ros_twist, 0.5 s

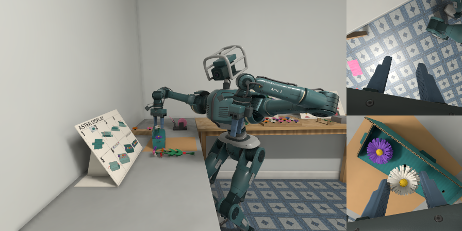R 403 -254 127, 1 -1 -100, 28 -96 1, 48. L 351 315 202, 2 -15 -99, -98 -21 1, 40. Base. Camera 950 745 416, -55 -82 -19, -83 56 -4

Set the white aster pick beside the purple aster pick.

right_twist: {linear: {x: -0.004, y: -0.004, z: -0.053}, angular: {x: 0.00, y: 0.00, z: 0.00}}
right_gripper: {position: 0.045}
left_twist: {linear: {x: 0.000, y: 0.000, z: 0.000}, angular: {x: 0.00, y: 0.00, z: 0.00}}
left_gripper: {position: 0.040}
cmd_vel: {linear: {x: 0.000, y: 0.000}, angular: {z: 0.000}}
